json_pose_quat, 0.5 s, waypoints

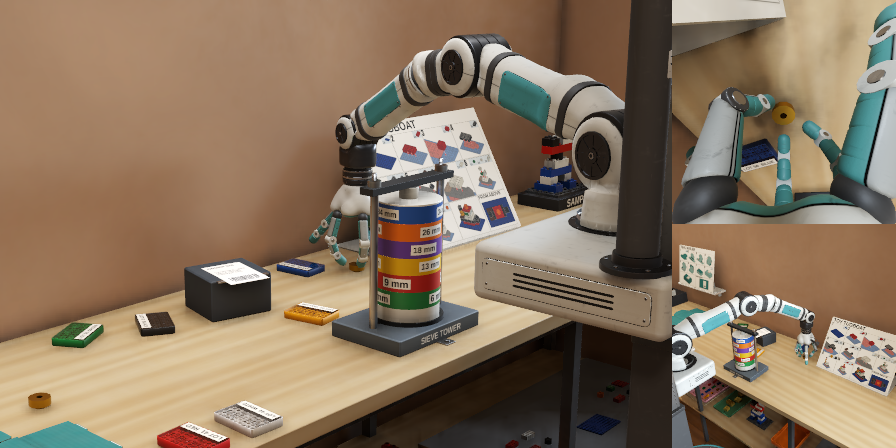R 743 -217 32, 0 1 -100, -31 95 1, 49, tips 0 -31 147, 113 -36 129, 20 27 147, -20 27 147, -113 -37 129. Base. Camera -659 1411 646, 65 -72 -25, -74 -67 0
{"arm": {"position": [0.743, -0.217, 0.032], "rotation": [0.002, 0.157, -0.988, -0.004], "gripper": 0.049, "thumb": [0.000, -0.031, 0.147], "index": [0.113, -0.036, 0.129], "middle": [0.020, 0.027, 0.147], "ring": [-0.020, 0.027, 0.147], "little": [-0.113, -0.037, 0.129]}, "base": [0.000, 0.000, 0.000]}

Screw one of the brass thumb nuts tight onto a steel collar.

{"arm": {"position": [0.743, -0.217, 0.016], "rotation": [0.001, 0.157, -0.988, -0.003], "gripper": 0.030, "thumb": [0.000, -0.020, 0.147], "middle": [0.014, 0.019, 0.147], "ring": [-0.014, 0.019, 0.147]}}
